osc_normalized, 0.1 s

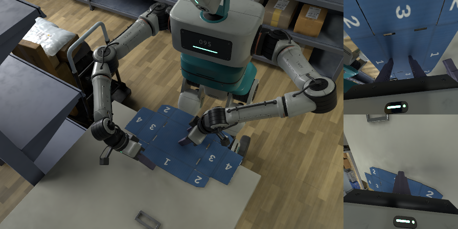R 575 -34 865, -13 49 -86, -20 -86 -46, 0. L 406 31 859, -5 -50 -86, 99 -12 1, 55. Base. Camera 946 321 1879, -49 -31 -81, -44 89 -8

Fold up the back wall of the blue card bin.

[0.004, 0.000, -0.007, 0.000, 0.000, 0.000, 1.00, -0.003, 0.001, 0.000, -0.018, -0.079, -0.001, 0.14, 0.000, 0.000, 0.000]
